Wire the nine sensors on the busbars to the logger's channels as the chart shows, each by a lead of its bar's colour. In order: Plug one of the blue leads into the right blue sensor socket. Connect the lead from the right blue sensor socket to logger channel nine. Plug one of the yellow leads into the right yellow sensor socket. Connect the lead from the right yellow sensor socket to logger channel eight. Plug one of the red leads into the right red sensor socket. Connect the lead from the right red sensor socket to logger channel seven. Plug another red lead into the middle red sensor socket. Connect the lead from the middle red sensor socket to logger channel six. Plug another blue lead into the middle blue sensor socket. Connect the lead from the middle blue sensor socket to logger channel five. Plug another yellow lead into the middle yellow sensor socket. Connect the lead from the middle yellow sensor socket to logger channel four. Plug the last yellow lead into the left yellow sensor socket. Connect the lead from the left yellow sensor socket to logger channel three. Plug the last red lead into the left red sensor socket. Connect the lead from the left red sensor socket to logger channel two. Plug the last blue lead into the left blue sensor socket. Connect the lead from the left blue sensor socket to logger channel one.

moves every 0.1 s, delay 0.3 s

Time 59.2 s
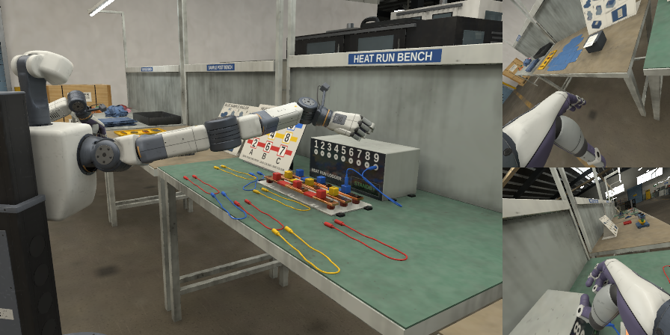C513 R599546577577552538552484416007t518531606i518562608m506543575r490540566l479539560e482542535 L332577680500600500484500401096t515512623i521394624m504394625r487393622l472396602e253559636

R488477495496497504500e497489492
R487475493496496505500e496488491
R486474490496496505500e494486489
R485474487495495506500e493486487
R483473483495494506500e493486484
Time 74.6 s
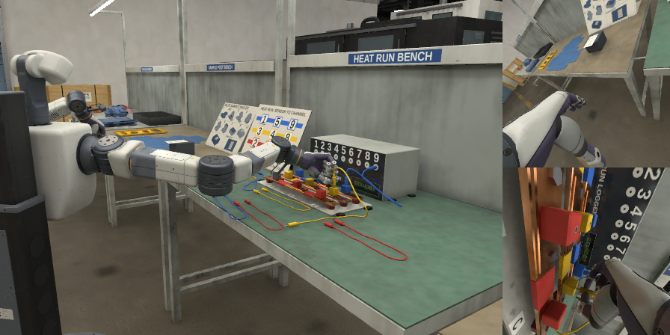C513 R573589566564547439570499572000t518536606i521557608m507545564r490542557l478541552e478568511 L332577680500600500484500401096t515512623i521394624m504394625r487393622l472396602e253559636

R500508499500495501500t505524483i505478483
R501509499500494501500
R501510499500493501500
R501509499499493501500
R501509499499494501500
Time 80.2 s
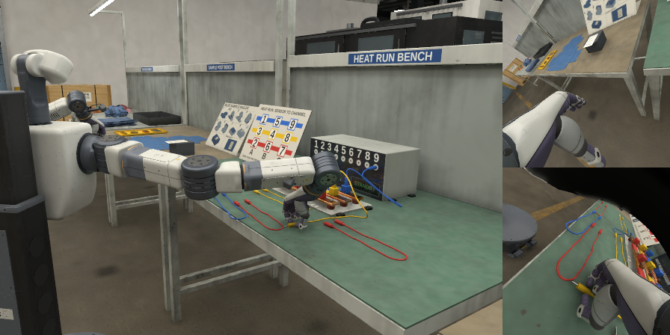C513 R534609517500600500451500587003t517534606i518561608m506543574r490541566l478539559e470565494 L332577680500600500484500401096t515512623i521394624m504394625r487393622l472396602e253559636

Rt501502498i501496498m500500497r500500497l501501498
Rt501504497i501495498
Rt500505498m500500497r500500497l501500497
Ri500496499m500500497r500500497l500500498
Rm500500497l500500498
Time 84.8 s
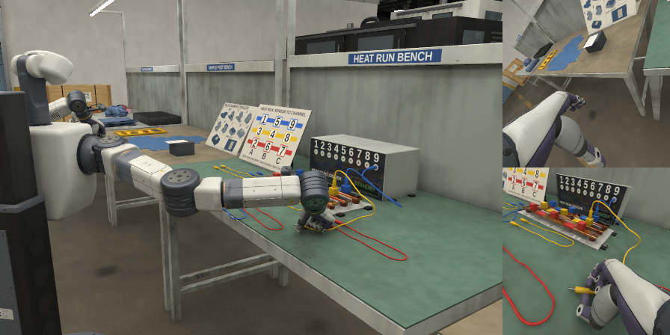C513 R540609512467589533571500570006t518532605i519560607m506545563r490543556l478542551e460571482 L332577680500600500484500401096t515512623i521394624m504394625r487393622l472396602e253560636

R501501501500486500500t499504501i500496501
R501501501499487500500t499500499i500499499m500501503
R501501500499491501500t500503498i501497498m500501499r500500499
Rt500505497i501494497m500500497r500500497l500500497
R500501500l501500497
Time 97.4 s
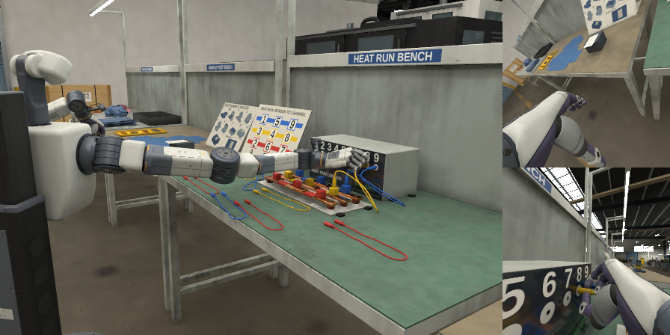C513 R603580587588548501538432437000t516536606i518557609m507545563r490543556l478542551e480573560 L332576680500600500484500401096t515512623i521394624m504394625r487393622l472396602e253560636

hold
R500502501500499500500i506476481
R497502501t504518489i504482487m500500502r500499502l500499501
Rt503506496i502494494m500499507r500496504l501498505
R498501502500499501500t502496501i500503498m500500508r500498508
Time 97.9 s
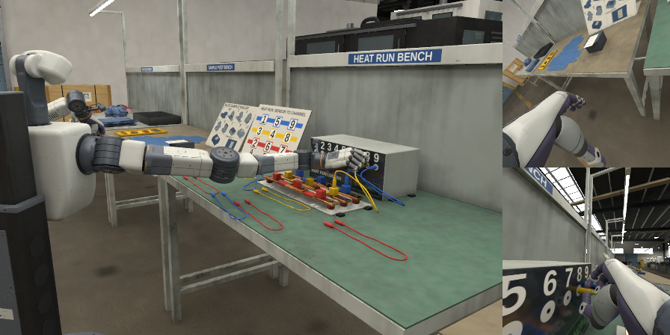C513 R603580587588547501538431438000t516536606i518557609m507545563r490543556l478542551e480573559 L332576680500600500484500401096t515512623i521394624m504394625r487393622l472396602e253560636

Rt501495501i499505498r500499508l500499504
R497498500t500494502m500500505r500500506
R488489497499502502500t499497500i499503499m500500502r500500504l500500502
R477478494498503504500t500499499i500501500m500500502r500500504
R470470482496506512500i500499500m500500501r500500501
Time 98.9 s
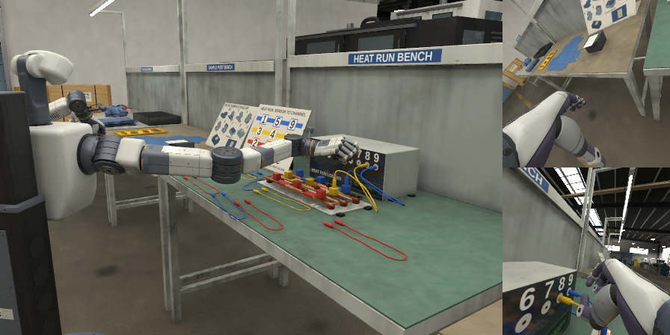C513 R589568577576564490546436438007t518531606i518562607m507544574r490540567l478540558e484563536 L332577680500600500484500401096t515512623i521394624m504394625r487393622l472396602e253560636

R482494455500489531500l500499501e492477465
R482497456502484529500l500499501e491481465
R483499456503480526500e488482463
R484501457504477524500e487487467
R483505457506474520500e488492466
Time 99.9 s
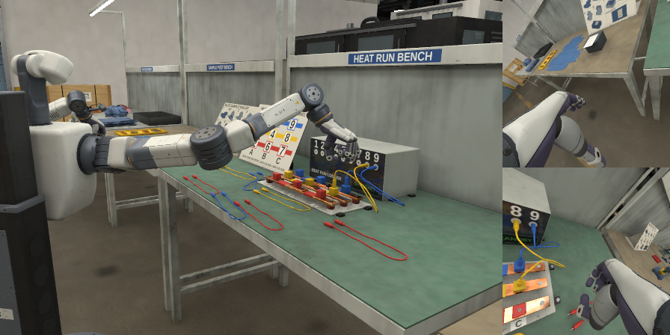C513 R568567532495600504599505488007t518531606i518562607m507544574r490540566l479539560e474549502 L332577680500600500484500401096t515512623i521394624m504394625r487393622l472396602e253560636

R487544469511470499500
R488545472510473496500
R491541479508481496500
R494535487505488497500
R497522494502494498500
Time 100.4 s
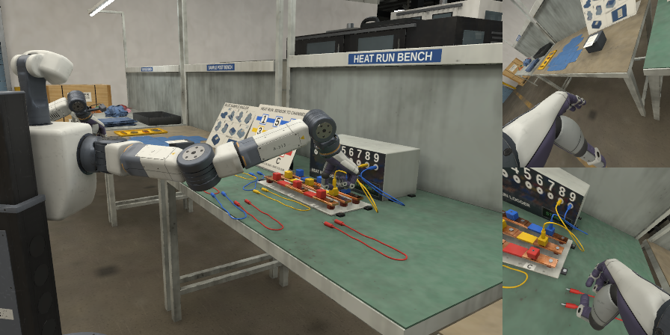C513 R561586514485598516591507542007t518531606i518562607m507544574r490540566l479539560e469563491 L332577680500600500484500401096t515512623i521394624m504394625r487393622l472396602e253560636

R499510498
hold
R500499500
hold
hold
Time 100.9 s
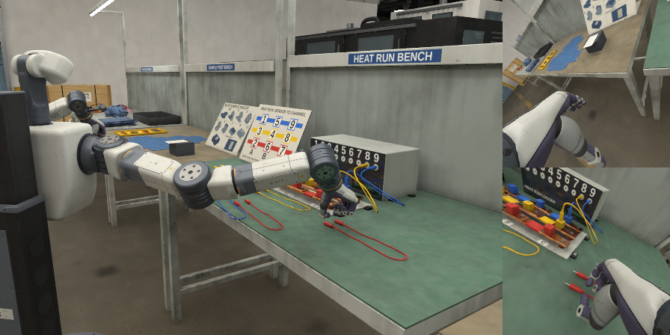C513 R559599510487597520583500556007t518531606i518562607m507544574r490540566l479539560e467569490 L332577680500600500484500401096t515512623i521394624m504394625r487393622l472396602e253560636

R501508506
R501515512
R501520513
R501519510
R501517506
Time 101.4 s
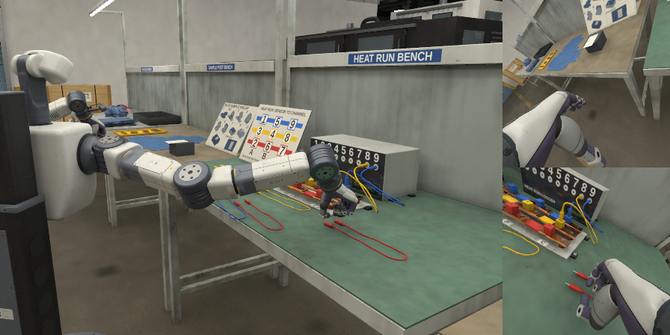C513 R559601511487597520583500556007t518531606i518562607m507544574r490540566l479539560e467571491 L332577680500600500484500401096t515512623i521394624m504394625r487393622l472396602e253560636

R500513502
R500508500
hold
Rt500500501
hold
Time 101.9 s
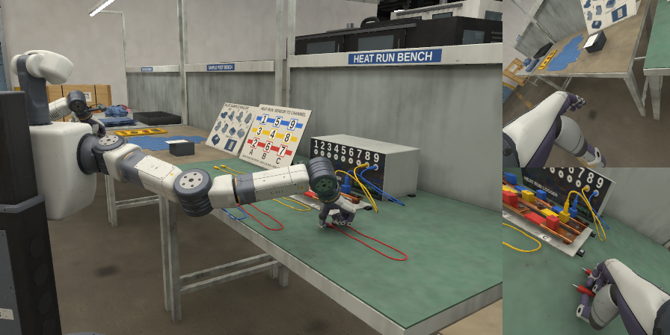C513 R559609515487597520583500556007t518531606i518562607m507544574r490540566l479539560e467575491 L332577680500600500484500401096t515512623i521394624m504394625r487393622l472396602e253560636

Ri500500501
Rt500505501i501496501
hold
Ri501495500
Rt500498500i500499500
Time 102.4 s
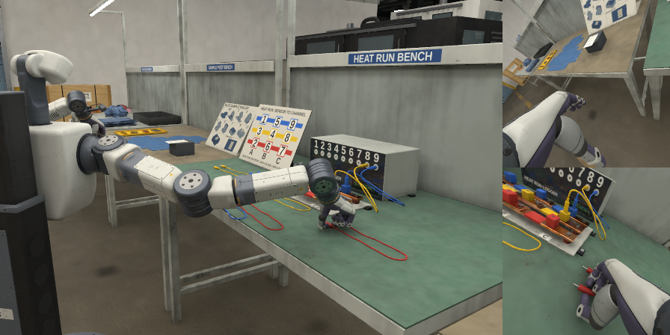C513 R559609515487597520583500556006t518532606i518562608m507544574r490540566l479539560e467575491 L332577680500600500484500401096t515512623i521394624m504394625r487393622l472396602e253560636

R500502499500500501500t500500499i500497498m500500499r500500499l500500499
Rt500502498i500496497m500500497r500500497l501500497
Rt500504498i500496498
Rt500505498i501495498m500500497r500500497l501501497
Rm500500497r500500497l501500497
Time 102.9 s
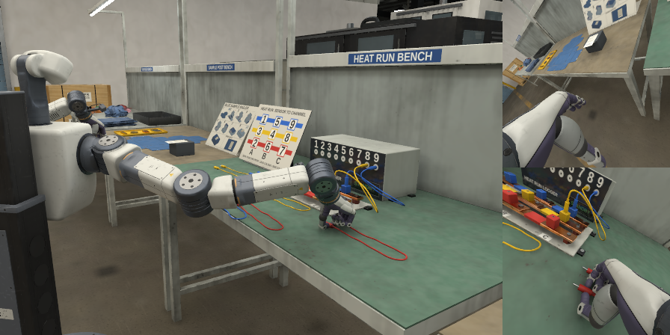C513 R559609515486597520583500556002t518534606i519558607m507544574r490540566l479539559e467575491 L332577680500600500484500401096t515512623i521394624m504394625r487393622l472396602e253560636

Rm500500497r500500497
Rm500500497r500500497l500500498
R500498500m500500497r500500497l500500498
R500483501498500498500
R500466504495499495500t500504499i500496499m500500497r500501498l500501498
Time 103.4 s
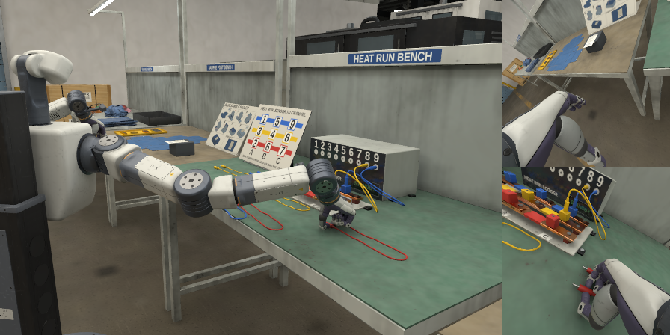C513 R559609515486597520583500556001t518535605i519557607m507544568r491540561l480539555e467575491 L332577680500600500484500401096t515512623i521394624m504394625r487393622l472396602e253560636

R500458513488498490500t500502499i500498499
R500460523481497485500t500501500i500498500m500500499r499502500l500501500
R500468531477496482500i500498499m500500501
R500477534477496481500m500500502r499501501l500500502
R500485534477496481500t501502499m500500502r500500501
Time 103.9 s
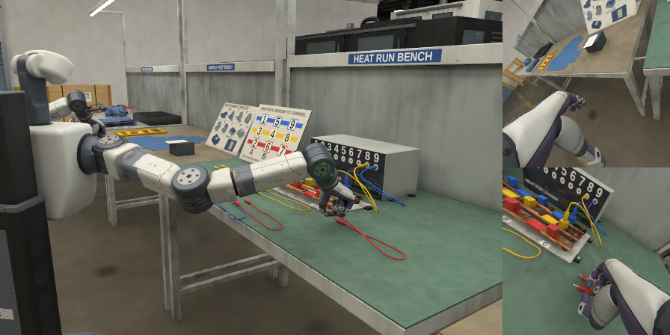C513 R559596517496600509582499557001t517535606i518557608m507544564r491540558l479540552e465569487 L332577680500600500484500401096t515512623i521394624m504394625r487393622l472396602e253560636

R500488535477495481500t501503499m500500502r500500501
R499490536477495481500r500500501
R499490537477496481500e508489508
R500491537477496481500e512491515
R501492538478496481500i501497499
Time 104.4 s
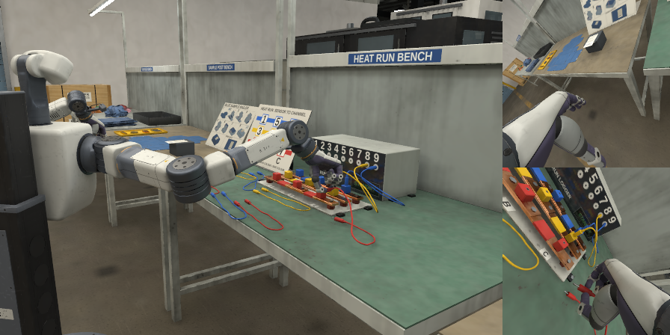C513 R561585533530590469577497564001t518534606i518558608m507544567r490541559l478540554e464561486 L332577680500600500484500401096t515512623i521394624m504394625r487393622l472396602e253560636

R501494538479496483500
R500497537482497485500
R500505528487498489500
R500512518492498494500
R501511508
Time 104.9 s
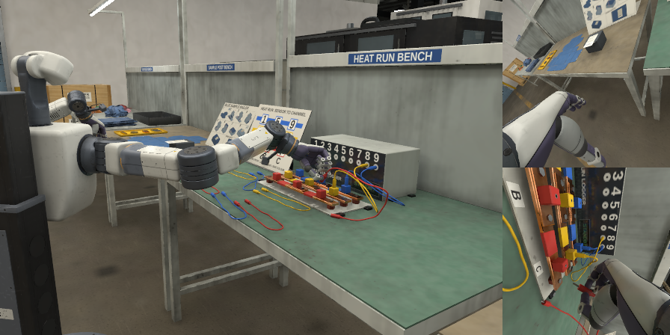C513 R562580552558558443571499570001t518535606i519557608m507544567r490541560l478540554e471556496 L332577680500600500484500401096t515512623i521394624m504394625r487393622l472396602e253560636

R500505503499500499500
hold
hold
hold
hold
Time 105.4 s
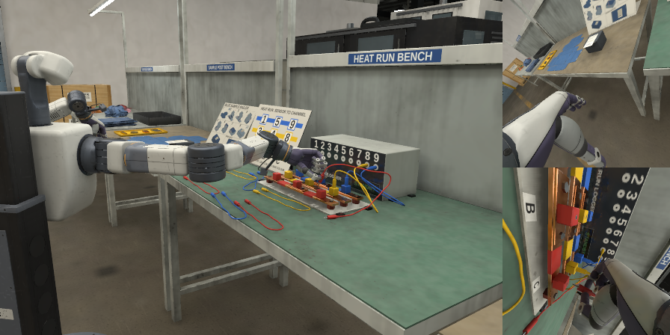C513 R562583558563547438570500572001t518535606i519557608m507544567r490541560l478540554e473556499 L332577680500600500484500401096t515512623i521394624m504394625r487393622l472396602e253560636

hold
hold
hold
hold
hold
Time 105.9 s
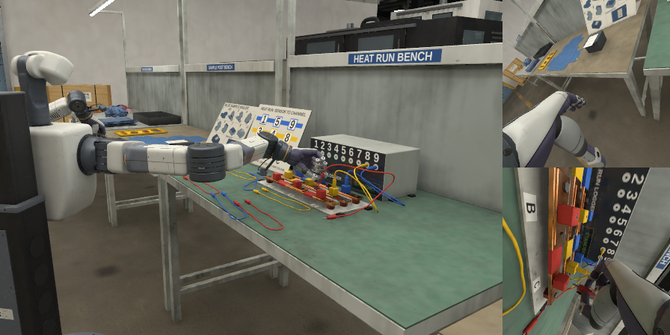C513 R562583558563547438570500572001t518535606i519557608m507544567r490541560l478540554e473556499 L332577680500600500484500401096t515512623i521394624m504394625r487393622l472396602e253560636

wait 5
R502502498
R505504496501500499500
R506506494502500498500
R505506495
R503505497501500499500
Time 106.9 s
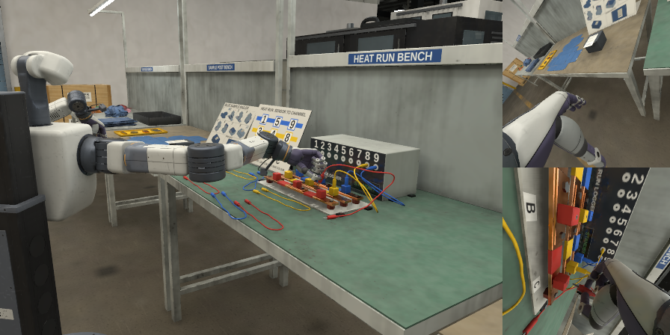C513 R562584558563547438570500572001t518535606i519557608m507544567r490541560l478540554e473556499 L332577680500600500484500401096t515512623i521394624m504394625r487393622l472396602e253560636

R501503500
R499503501
R498503502
R498503502
R498501503
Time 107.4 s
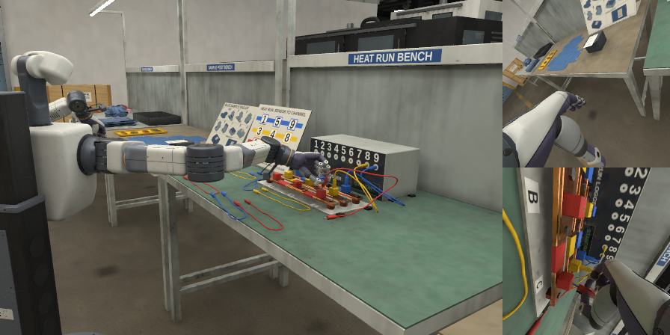C513 R564586556564547439570497571001t518535606i519557608m507544567r490541560l478540554e473556498 L332577680500600500484500401096t515512623i521394624m504394625r487393622l472396602e253560636

R497500503
R497500503
R497500503
R497500503
hold
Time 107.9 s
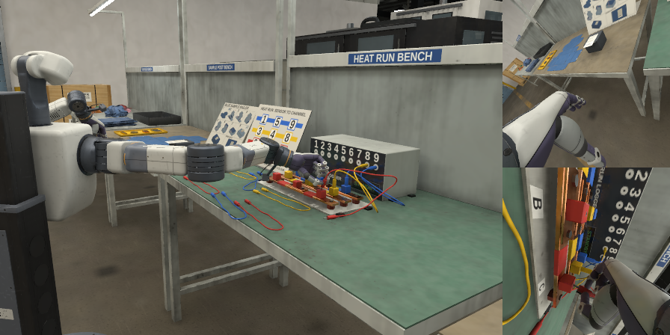C513 R563587557564547439570497572001t518535606i519557608m507544567r490541560l478540554e473556499 L332577680500600500484500401096t515512623i521394624m504394625r487393622l472396602e253560636

hold
hold
hold
R500502500t500506497i500495498
R499505500t501510495i501492495
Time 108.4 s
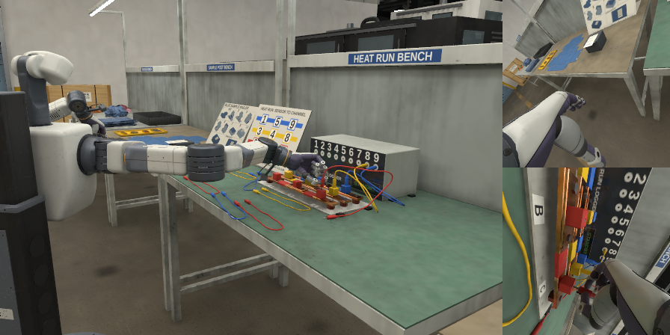C513 R562587558564547439570497572001t518535606i519557608m507544567r490541560l478540554e473556499 L332577680500600500484500401096t515512623i521394624m504394625r487393622l472396602e253560636

R499507500t502512494i502489494m500500498r500501498l500501499
R499508500t503513493i503488493m500500497l500501498
R500508500500499500500t503515492i503485491r500501497
R500508499500498501500t503517490i501482488m500501498l500500498
R500507497500496501500t504519488i498480486m500501498r500501498
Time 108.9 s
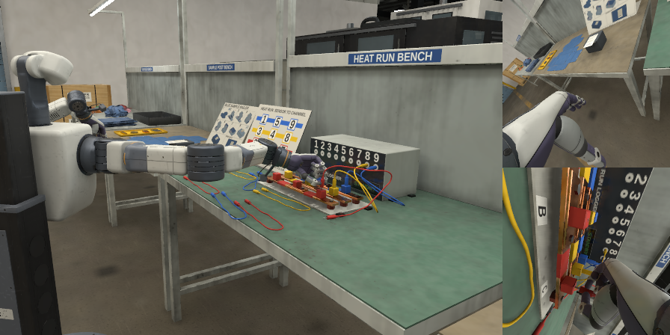C513 R562588558564547439570496572000t517536606i519557609m507544566r490542559l478541554e473556499 L332577680500600500484500401096t515512623i521394624m504394625r487393622l472396602e253560636

R501506498500495500500t505521486i503478484
R501506499499494500500t505523484i505477482
R501507499499493500500l501501500
R501508499500493501500
R501509499500493501500
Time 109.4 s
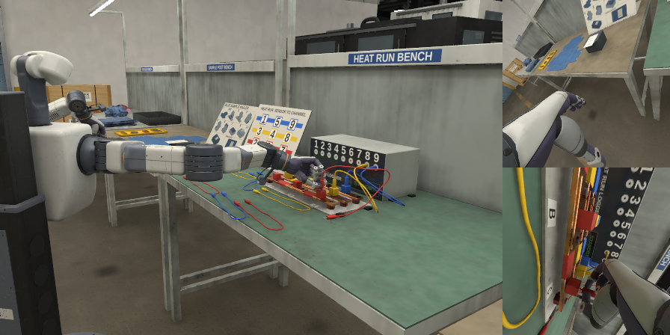C513 R561590558568547444565496576000t516537606i518557609m507545563r490543556l478541551e472555496 L332577680500600500484500401096t515512623i521394624m504394625r487393622l472396602e253560636

R501508499500494501500
R501508499499495501500
R501509499499497501500
R501509499499498501500
hold
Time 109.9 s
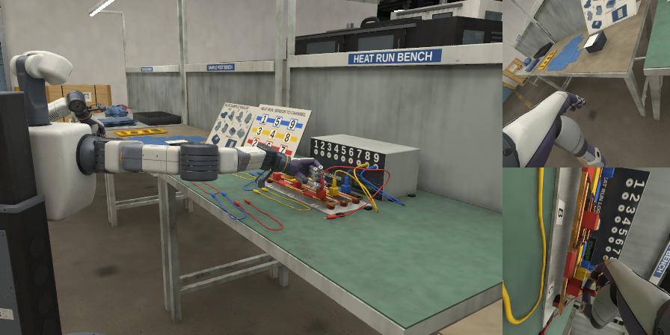C513 R562591559574547452556496582000t516537606i518558609m507545563r490543556l478542551e469555493 L332577680500600500484500401096t515512623i521394624m504394625r487393622l472396602e253560636

R501506500500499500500
hold
hold
R501500500t505517489i504481487
R502498500t502506497i501493496
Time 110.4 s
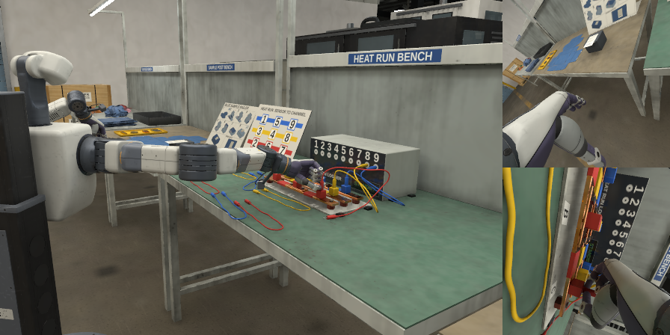C513 R562592559575547454554496584000t516537606i519558609m507545563r490543556l478542551e469555492 L332577680500600500484500401096t515512623i521394624m504394625r487393622l472396602e253560636

Rt500499500i500501500
Rt499497500i500504500
Rt499496500i500506500
R499498500t499496500
R492493506
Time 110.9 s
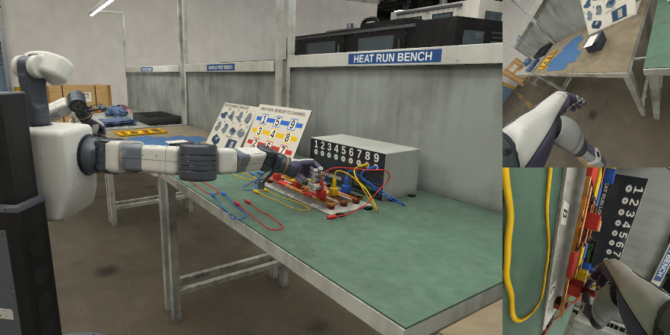C513 R562591559575547454554497584001t517536606i519558609m507545563r490543556l478542551e469554492 L332577680500600500484500401096t515512623i521394624m504394625r487393622l472396602e253560636

R484486511t501500500m500499505r500500503l500500502
R479483513t501500500m500498507r500500504l501498505
R480484512i499499499m500498507r500499504l500499503
R488490508t501500500m499500506r500497506l501498505
Rm499500504r500498505l500499504
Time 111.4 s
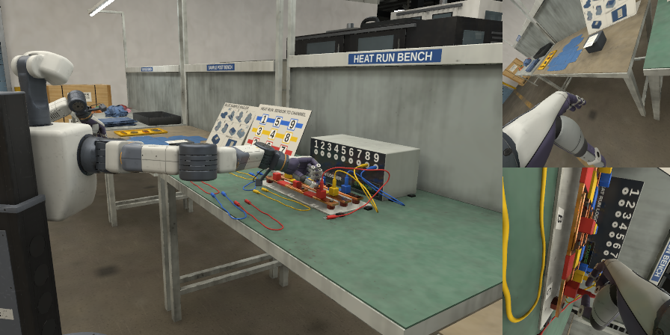C513 R558587562575547454554497584007t516532606i518563609m507544565r490543558l478542552e469554492 L332577680500600500484500401096t515512623i521394624m504394625r487393622l472396602e253560636

Rr500498503l500498503
Rm500500502r500500502l500500502
Rl500500501
R500498500 L500498500
R500491500e500493500 L500491500e500491500
